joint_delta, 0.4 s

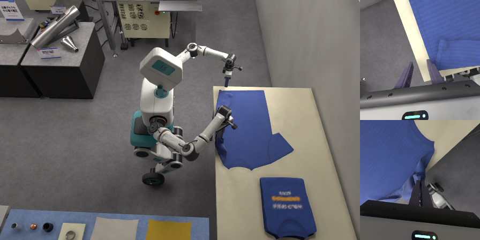R joints 120 46 -94 94 -68 106 -76, 450 -244 970, 0 0 -100, -81 -58 0, 4. L joints 105 43 -100 72 -80 94 17, 555 312 852, 0 1 -100, -21 -98 -1, 44. Torso joints 204. Base. Camera 230 -1132 2446, -2 56 -83, 100 1 -2

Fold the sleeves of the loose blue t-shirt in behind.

R503520506549510497530496 B500500500
